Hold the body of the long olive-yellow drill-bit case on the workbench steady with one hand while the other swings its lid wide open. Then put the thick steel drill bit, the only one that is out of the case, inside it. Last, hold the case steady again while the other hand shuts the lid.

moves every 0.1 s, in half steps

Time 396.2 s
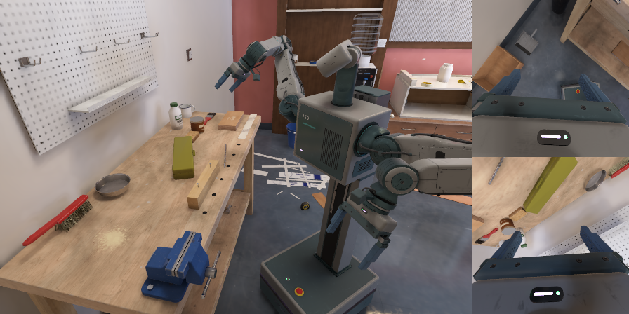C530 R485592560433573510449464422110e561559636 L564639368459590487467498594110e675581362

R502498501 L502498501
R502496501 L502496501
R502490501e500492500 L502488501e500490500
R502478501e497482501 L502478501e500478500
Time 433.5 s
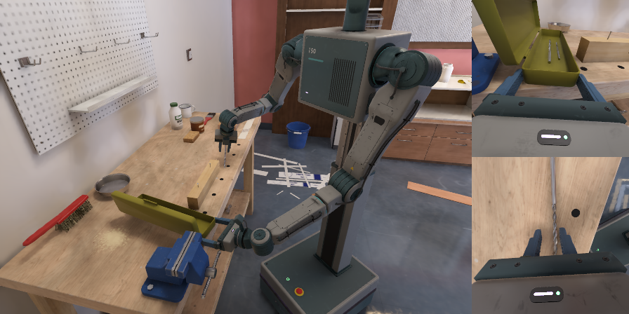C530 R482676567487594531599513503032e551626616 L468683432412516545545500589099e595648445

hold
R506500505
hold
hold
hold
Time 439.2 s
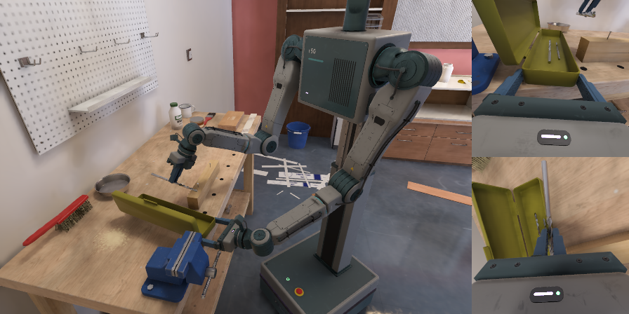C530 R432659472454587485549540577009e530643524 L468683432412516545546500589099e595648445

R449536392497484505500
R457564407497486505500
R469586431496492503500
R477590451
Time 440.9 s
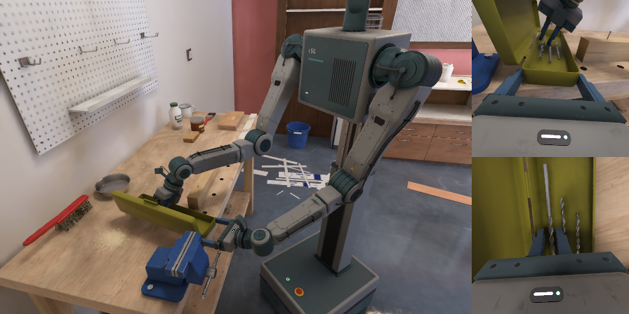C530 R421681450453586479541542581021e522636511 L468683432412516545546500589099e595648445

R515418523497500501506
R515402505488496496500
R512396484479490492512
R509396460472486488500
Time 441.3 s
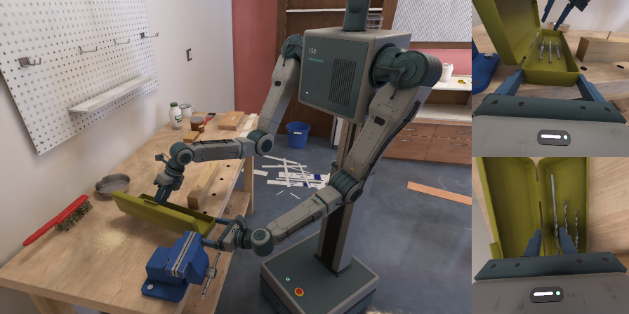C530 R423666451455585474540546579033e523637513 L468683432412516545546500589099e595648445

R506404447469482487503
R507416441465482485500
R507426441465482485500
R507446450470484488500
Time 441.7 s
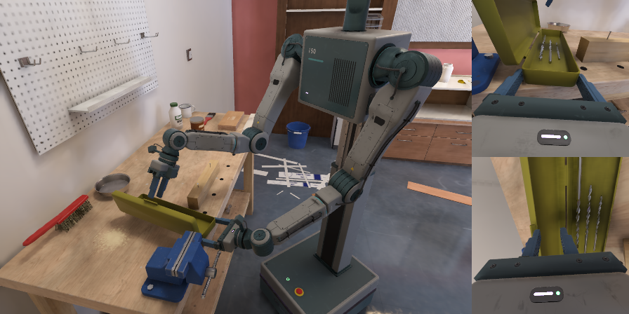C530 R424652442465582454537557574036e517633513 L468683432412516545546500589099e595648445

R505464462476488490500
R503480479
hold
hold
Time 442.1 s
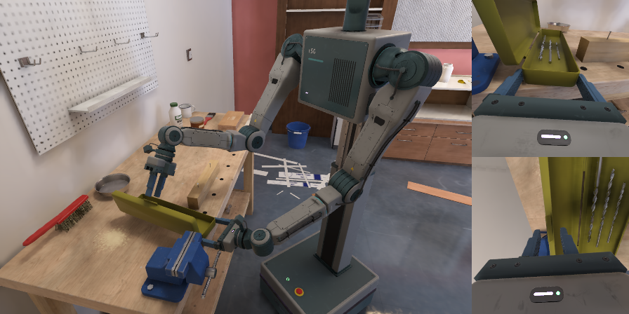C530 R424648437471578444536563569036e514632513 L468683432412516545546500589099e595648445

hold
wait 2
R504500502
hold
hold
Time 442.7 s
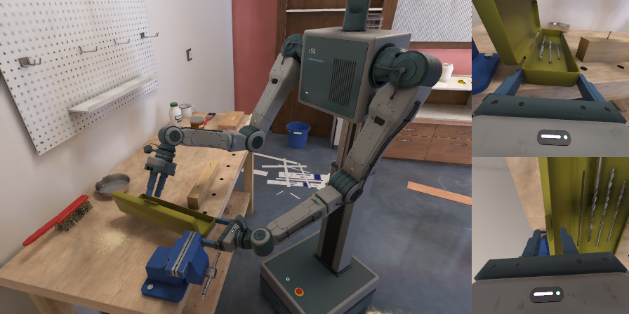C530 R424648437471578444536563569036e514632513 L468683432412516545546500589099e595648445

hold
R499508493
R495522484
R488536474
R486542469
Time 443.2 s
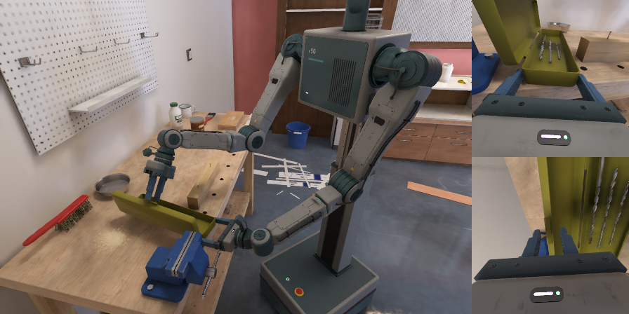C530 R423651435471578444536563569036e514631512 L468683432412516545546500589099e595648445

R487540471
R493530479
R502514501
R516502526
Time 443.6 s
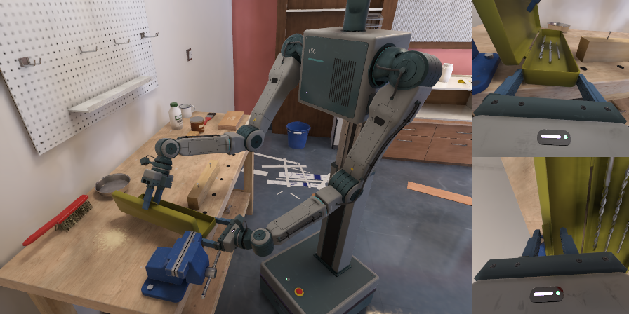C530 R422657431471578444536563569036e513630510 L468683432412516545546500589099e595648445

R528494552
R537492570
R543502579501500498500
R544514582504500497525
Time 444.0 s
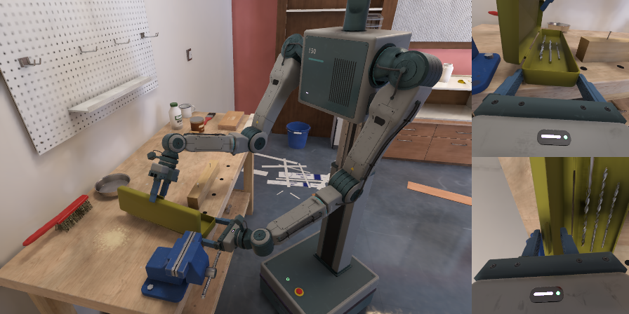C530 R427656441471577444535563569036e518636517 L468683432412516545546500589099e595648445

R541526579
R536534571503500499539
R529544554
R522550537501500498517
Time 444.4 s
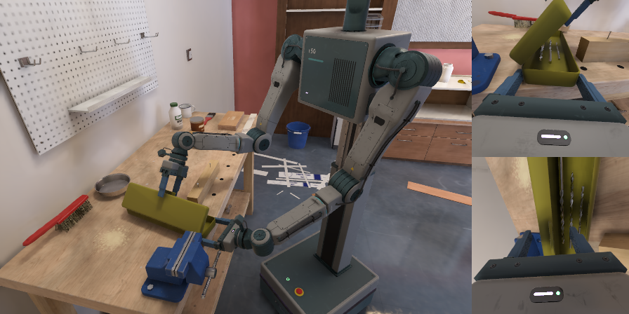C530 R433661453471578445536562570075e524642527 L468683432412516545546500589099e595648445

R515556523
R512556517
R507548512
R506538510
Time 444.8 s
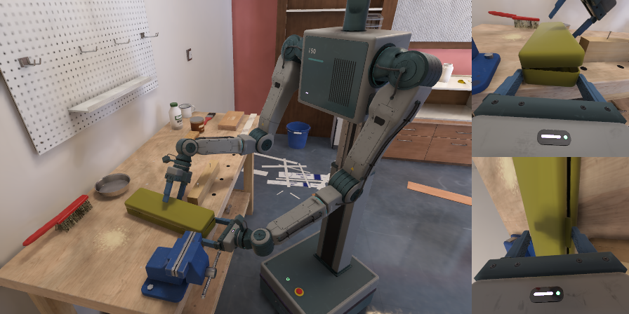C530 R434671456472579445536561570076e527644531 L468683432412516545546500589099e595648445

R504520506
R504508504 L502496501500500500510
R508488511
R513474520502500501505
